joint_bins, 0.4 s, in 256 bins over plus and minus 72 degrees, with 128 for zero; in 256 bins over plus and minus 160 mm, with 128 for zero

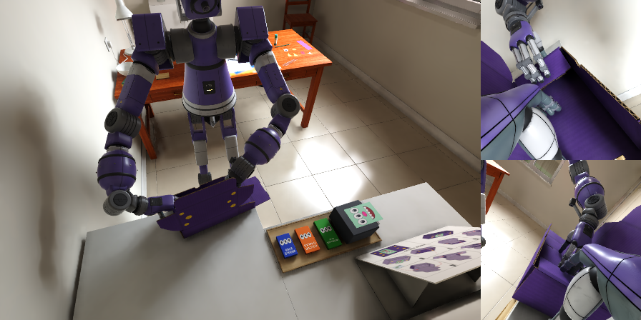R joints 66 31 -53 38 111 -83 -109, 498 -203 852, 0 26 -97, -14 96 26, 94, tips 15 -5 125, 21 100 125, 4 106 126, -13 103 122. L joints 70 20 -85 71 80 -38 -31, 479 -38 816, 2 -2 -100, -29 96 -3, 96, tips 15 9 123, 21 -103 125, 4 -104 126, -13 -106 122. Torso joints 505. Base. Camera 979 -36 1644, -66 12 -75, 19 98 -1

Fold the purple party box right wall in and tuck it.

133 123 118 130 112 133 134 204 128 134 128 128 132 128 128 127 128 128 122 128 128 128 128 128 128 128 128 255 129 129 127 128 128 128 128 127 128 128 128 128 128 128 128 128
